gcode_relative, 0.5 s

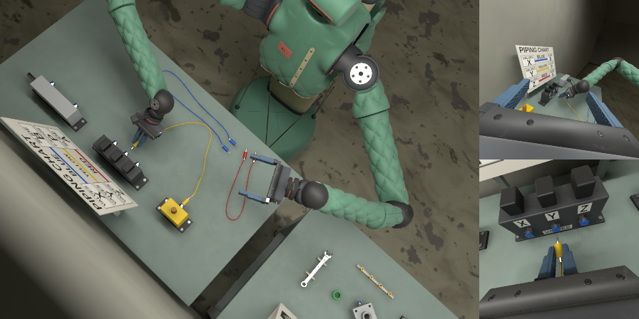R 784 -247 62, 67 -5 -74, -6 -100 1, 13. L 696 171 380, 36 -93 -7, -93 -36 -3, 110. Camera 1049 240 1634, -28 -9 -95, -63 77 11

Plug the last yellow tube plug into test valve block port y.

T1 G91 G1 X5.7 Y0.1 Z-1.5 A0.0 B0.0 C0.0 S0.0
T2 G91 G1 X-0.7 Y0.3 Z0.4
